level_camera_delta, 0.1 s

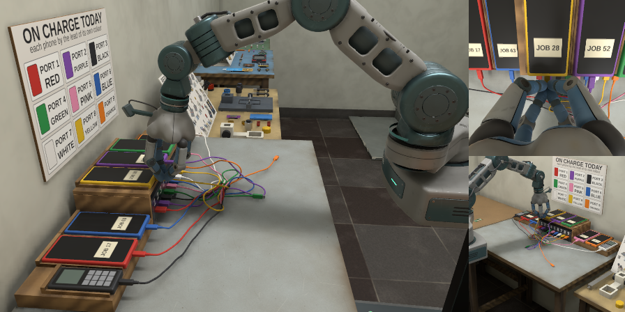R -155 411 788, -17 98 2, 74 12 66, 2, tips 0 -12 159, 14 0 159, 0 8 157, -9 0 157. Base. Camera 530, 0 42 91, 100 0 0

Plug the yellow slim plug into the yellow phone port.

R498500499500500500498t500527482i461500470m500467474r533500474 B500500500
